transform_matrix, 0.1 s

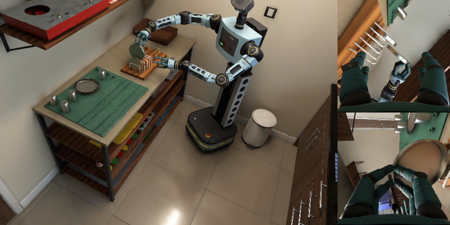R 694 -335 1095, 77 59 -23, -19 -13 -97, 0, tips 18 -6 130, 19 6 130, -19 8 131, -19 -6 131. L 583 -198 995, 76 -64 -10, 48 45 75, 112, tips 19 66 131, 19 -66 131, -19 -66 131, -19 66 131. Base. Camera 1343 1241 2128, -38 -59 -72, -89 45 10
right matrix: 0.606 -0.192 0.772 0.694 -0.795 -0.127 0.593 -0.335 -0.016 -0.973 -0.229 1.095; gripper: 0.000; thumb: 0.018 -0.006 0.130; index: 0.019 0.006 0.130; middle: -0.019 0.008 0.131; ring: -0.019 -0.006 0.131
left matrix: 0.440 0.479 0.760 0.583 0.618 0.453 -0.643 -0.198 -0.652 0.752 -0.097 0.995; gripper: 0.112; thumb: 0.019 0.066 0.131; index: 0.019 -0.066 0.131; middle: -0.019 -0.066 0.131; ring: -0.019 0.066 0.131
base: 0.000 0.000 0.000

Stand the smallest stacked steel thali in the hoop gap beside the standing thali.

right matrix: 0.606 -0.198 0.771 0.693 -0.795 -0.112 0.596 -0.336 -0.032 -0.974 -0.225 1.089; thumb: 0.018 0.006 0.124; index: 0.020 -0.017 0.114; middle: -0.018 -0.009 0.123; ring: -0.018 0.014 0.119
left matrix: 0.440 0.478 0.760 0.583 0.618 0.453 -0.643 -0.198 -0.652 0.752 -0.096 0.995
